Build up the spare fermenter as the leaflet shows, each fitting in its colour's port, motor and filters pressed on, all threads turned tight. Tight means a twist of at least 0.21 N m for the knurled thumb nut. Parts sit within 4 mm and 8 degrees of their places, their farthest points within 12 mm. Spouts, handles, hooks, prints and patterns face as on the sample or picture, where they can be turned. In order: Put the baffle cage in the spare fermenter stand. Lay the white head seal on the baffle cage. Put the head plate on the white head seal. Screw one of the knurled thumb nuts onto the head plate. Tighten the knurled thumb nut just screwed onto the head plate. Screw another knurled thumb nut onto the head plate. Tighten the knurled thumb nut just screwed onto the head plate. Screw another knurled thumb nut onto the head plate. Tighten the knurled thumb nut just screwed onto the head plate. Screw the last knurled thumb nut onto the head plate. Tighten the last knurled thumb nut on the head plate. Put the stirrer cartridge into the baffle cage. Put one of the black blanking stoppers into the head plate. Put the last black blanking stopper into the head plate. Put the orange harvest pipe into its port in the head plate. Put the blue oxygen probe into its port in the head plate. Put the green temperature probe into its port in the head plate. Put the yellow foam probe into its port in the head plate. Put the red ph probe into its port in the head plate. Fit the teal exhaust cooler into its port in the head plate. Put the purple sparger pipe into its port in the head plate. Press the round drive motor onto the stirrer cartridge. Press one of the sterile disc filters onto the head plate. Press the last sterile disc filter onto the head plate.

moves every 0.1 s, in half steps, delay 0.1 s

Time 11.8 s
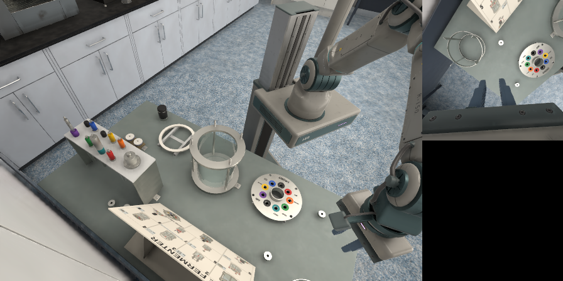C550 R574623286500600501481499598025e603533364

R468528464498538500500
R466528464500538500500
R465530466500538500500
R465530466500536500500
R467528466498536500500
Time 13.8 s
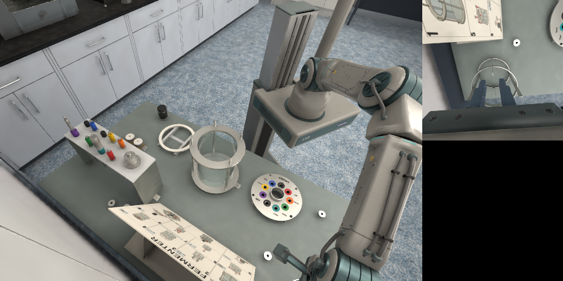C550 R555654266500600500555500583025e594565339

R500552500
R500546500
R500538502
R500520500
hold
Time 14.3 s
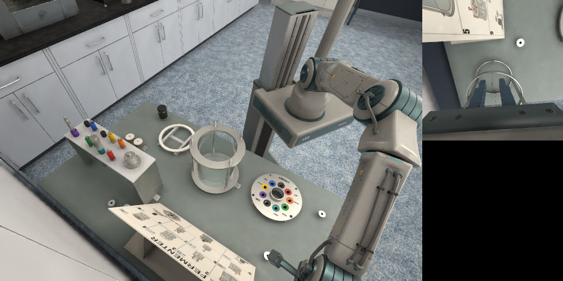C550 R555666266500600501555500583025e594570336

R500500500
hold
R500500500500500500475
hold
hold
hold
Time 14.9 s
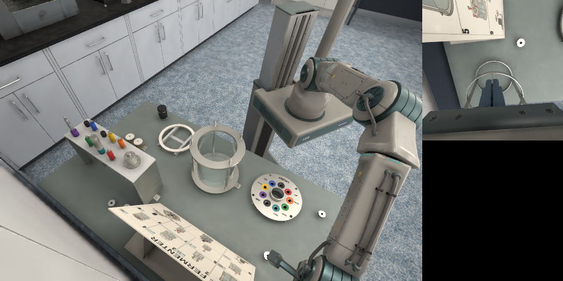C550 R555666266500600500555500583001e594571336

R500494500
R500470502
R500442504
R495412513
R487396525
R480394540
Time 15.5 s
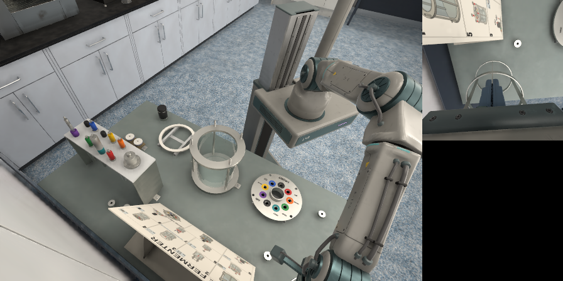C550 R555656267499600501555500583001e594565339

R474400554
R471406559
R469408563
R466416571
R463424579
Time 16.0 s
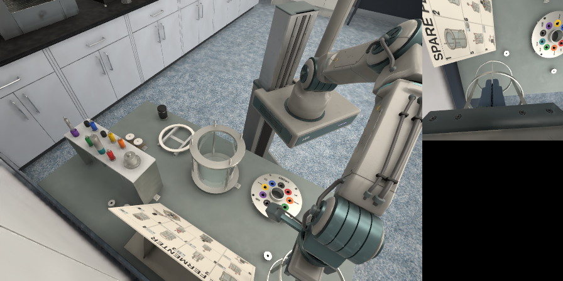C550 R548631280500600501555500584001e594547351

R461434584
R458442588
R456450592
R456454594
R453456596500498500500
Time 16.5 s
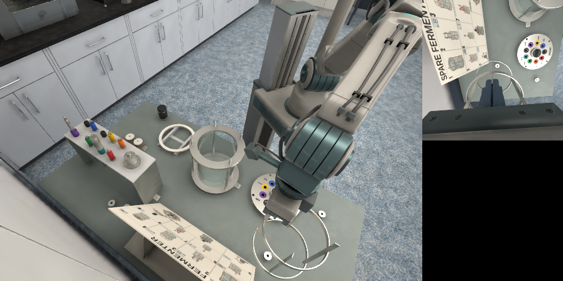C550 R538614303500600500555500584001e593532367

R455456596
R455456596
R455456596
R453458598
R453462598
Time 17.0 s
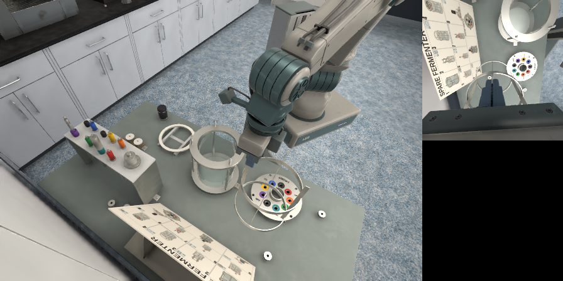C550 R526604328500600500554500584001e591522383

R453468598
R453472600
R451478601
R451482601
R453490602
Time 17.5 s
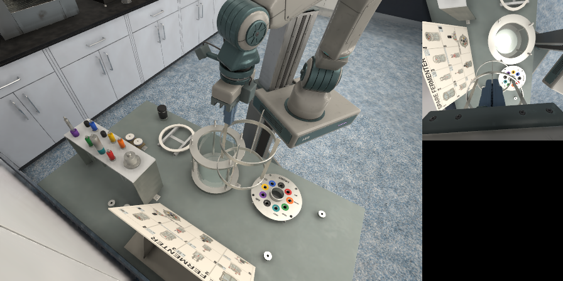C550 R514596354500600500554500584001e588517396

R453494603
R453504602502498498500
R453518598
R461546578
R471568559
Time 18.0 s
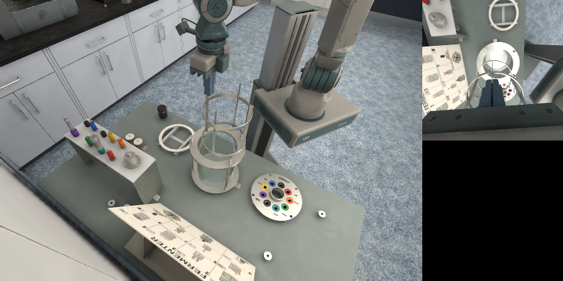C550 R502597380500600501553499585001e584517401

R486570533
R495558513
R502532502
R502510500
hold
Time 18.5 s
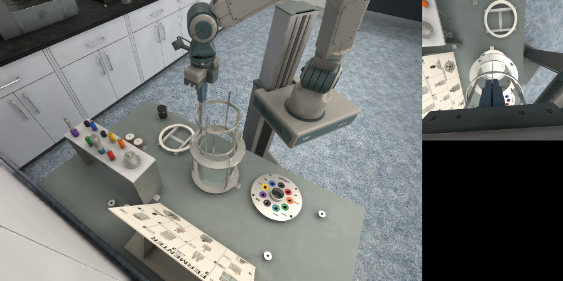C550 R498612388500600501553499585001e578519397

hold
hold
R502500498
R506504497498502500500
R508508497
R508506497
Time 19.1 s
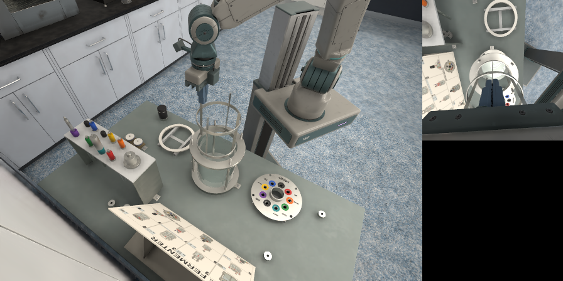C550 R498613388500600501554500584001e578519397

R504508496498500498500
R502508498
R502510500
R502510500
R502510500
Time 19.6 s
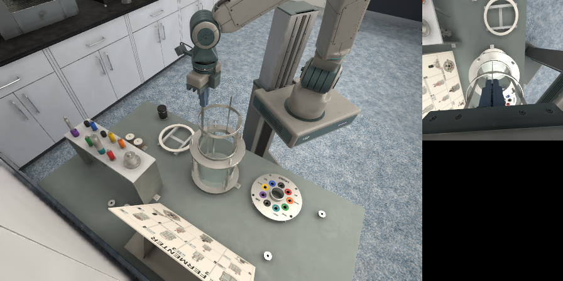C550 R499615388500600500554500584001e578519397

R500508500
R500504500
hold
hold
R500522500
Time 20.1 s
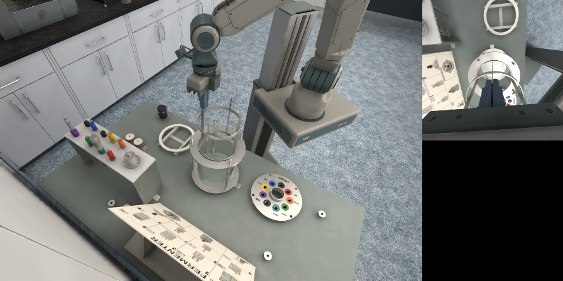C550 R499617388500600500554500584001e577520396

R500548500
R502566500
R500570498
R502574500
R500574500
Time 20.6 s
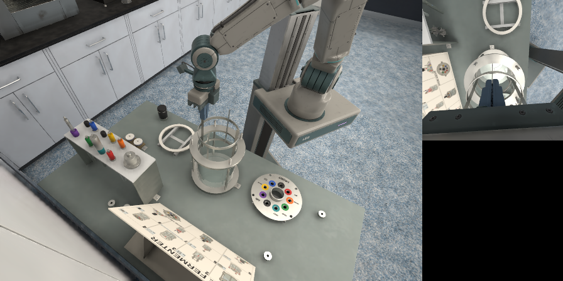C550 R499631387500600500554500584001e573523391

R500574500
R502574500
R502574500
R500570500
R500556500498500498500
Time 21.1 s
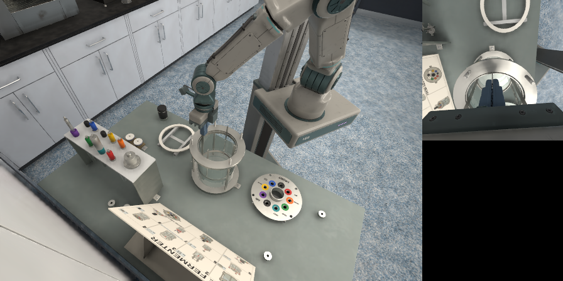C550 R499651387500600500554500584001e563530384

R502540500
R502528500
R502520500
R500510500
hold
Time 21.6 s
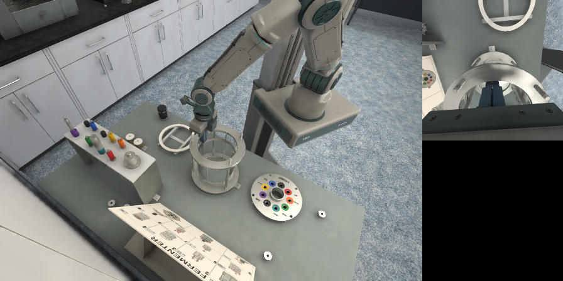C550 R499660388500600500554500584001e556535382

R502506498
hold
hold
R502502500
R502502500500500500511
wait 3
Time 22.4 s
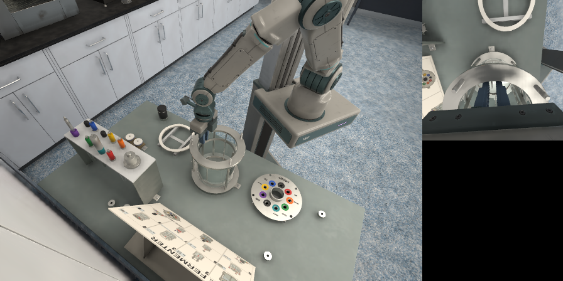C550 R499661388500600500554500584012e556535382

R500494498
R500474498
R500450500
R500426502
R500414500
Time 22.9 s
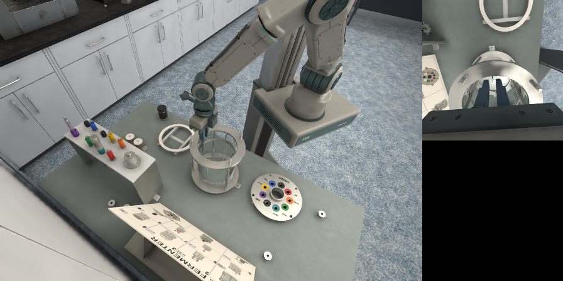C550 R499654387500600500554500584012e559533383

R502424500
R502446500
R500472500
R498490500
hold
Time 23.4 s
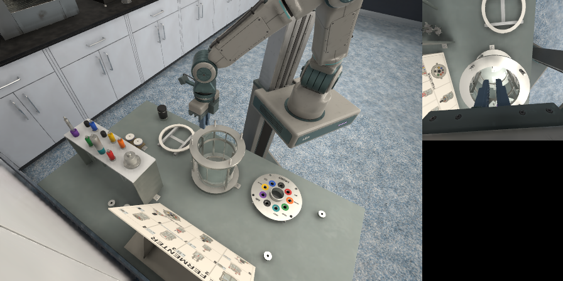C550 R499639387500600500554500584012e568526388

hold
B500500499
B500500497
B499500492
B499500486
B499500479
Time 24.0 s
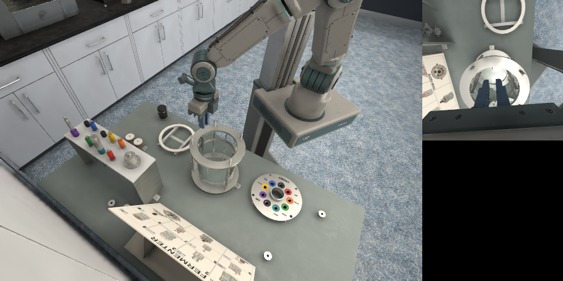C550 R499639388500600500555500584012e568526388

B499500474
B499500470
B499500465
B499500460
R500500502 B498500454
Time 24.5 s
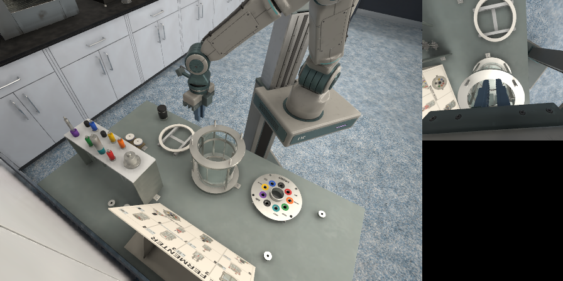C550 R494639398500600500563500578012e563526391

B498500450
B497500445
B497500441
B497500436
B498500432
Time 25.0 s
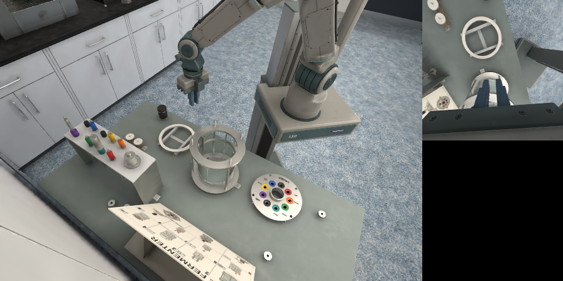C550 R489639419500600500576500565012e555526399

B497500429
B497500426
B496500422
B497500419
B496500416
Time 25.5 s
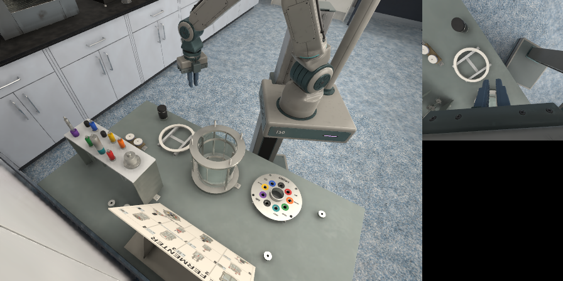C550 R487639449500600500590500543012e546526413

B496500414
B496500412
R502500502 B497500411
B496500410
B496500409
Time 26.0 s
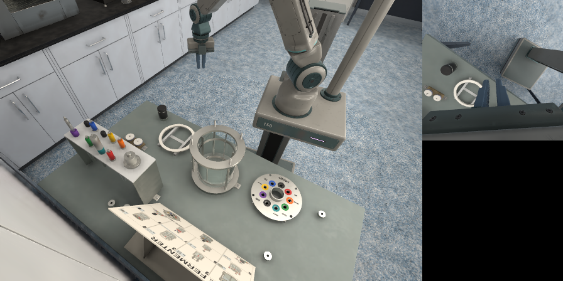C550 R495639483500600500599500514012e540526431

B496500408
B496500408
B496500409
B496500410
B496500410
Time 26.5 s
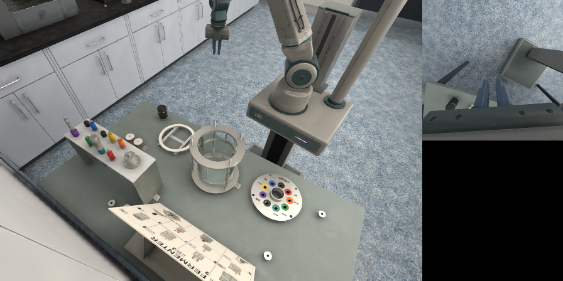C550 R515639515500600500598500481012e541526451

B496500412
B496500413
B496500416
B497500418
B497500421
